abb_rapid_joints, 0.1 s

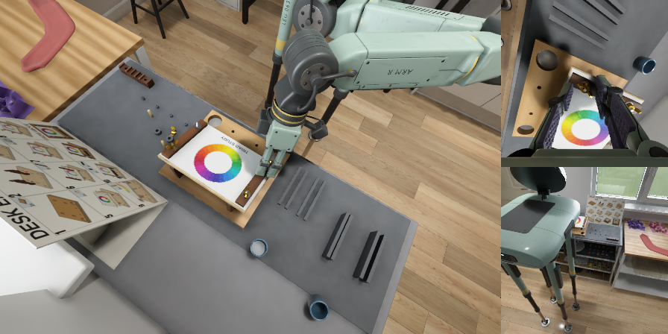R joints -88 104 74 134 81 82 -167, 598 100 892, 26 1 -97, 85 47 24, 37. Torso joints 593. Base. Camera 807 169 1375, -34 -18 -92, -57 82 5
MoveAbsJ [-87.9,103.8,73.6,134.4,80.7,82.3,-167.3], vmax, fine, tool0;
g_MoveTo 36.9;
Set_torso [592.5];
Set_base [0.0,0.0,0.0];

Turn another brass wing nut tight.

MoveAbsJ [-87.9,103.8,73.6,134.4,80.7,82.3,-167.4], vmax, fine, tool0;
g_MoveTo 0.0;
